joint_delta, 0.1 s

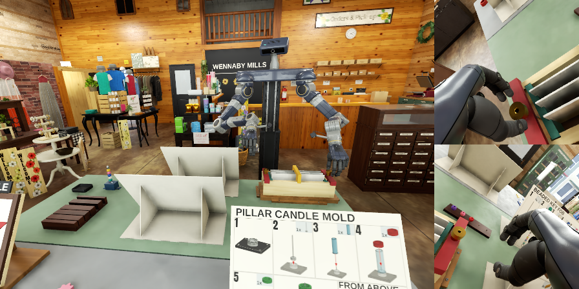R joints 57 38 -94 109 -8 -67 58, 529 -153 1057, 35 -2 -94, 93 -8 35, 35, tips 14 22 124, 24 72 125, 6 72 125, -10 40 66, -21 39 60. L joints 50 50 -77 79 32 -59 29, 593 243 990, -1 -1 -100, -100 -2 1, 41, tips 24 -15 125, 23 -70 125, 6 -71 125, -10 -40 66, -21 -39 59. Torso joints 750. Base. Camera 1591 -176 1446, -94 -15 -30, -15 99 -3

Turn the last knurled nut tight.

R502500499499501503500501t500500500m500500500r500500500l500500500 L561464470575467478504491t488490498i500501500m500501499r500500500l500499499 B500500501
